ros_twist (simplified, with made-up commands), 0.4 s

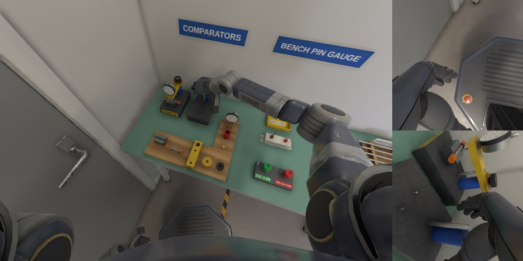R 668 -94 936, 48 -23 -85, 40 92 -2, 95, tips 15 -9 124, 21 101 125, 4 102 125, -13 102 122, -28 101 104. L 37 211 596, -38 -56 -74, -59 -47 66, 96, tips 15 12 123, 21 -106 124, 4 -106 125, -13 -107 122, -28 -104 102. Base. Head -4 58. Camera 101 -5 1513, 53 -4 -85, -7 -100 0

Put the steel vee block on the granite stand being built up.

right_twist: {linear: {x: -0.018, y: 0.008, z: 0.064}, angular: {x: 0.00, y: 0.00, z: 0.00}}
right_gripper: {position: 0.096}
right_thumb: {thumb_x: 0.000, thumb_y: 0.000, thumb_z: 0.000}
right_index: {index_x: 0.000, index_y: 0.000, index_z: 0.000}
right_middle: {middle_x: 0.000, middle_y: 0.000, middle_z: 0.000}
right_ring: {ring_x: 0.000, ring_y: 0.000, ring_z: 0.000}
right_little: {little_x: 0.000, little_y: 0.000, little_z: 0.000}
left_twist: {linear: {x: 0.000, y: 0.000, z: 0.000}, angular: {x: 0.00, y: 0.00, z: 0.00}}
left_gripper: {position: 0.096}
left_thumb: {thumb_x: 0.000, thumb_y: 0.000, thumb_z: 0.000}
left_index: {index_x: 0.000, index_y: 0.000, index_z: 0.000}
left_middle: {middle_x: 0.000, middle_y: 0.000, middle_z: 0.000}
left_ring: {ring_x: 0.000, ring_y: 0.000, ring_z: 0.000}
left_little: {little_x: 0.000, little_y: 0.000, little_z: 0.000}
cmd_vel: {linear: {x: 0.000, y: 0.000}, angular: {z: 0.000}}
head: {pan: 0.00, tilt: 0.00}
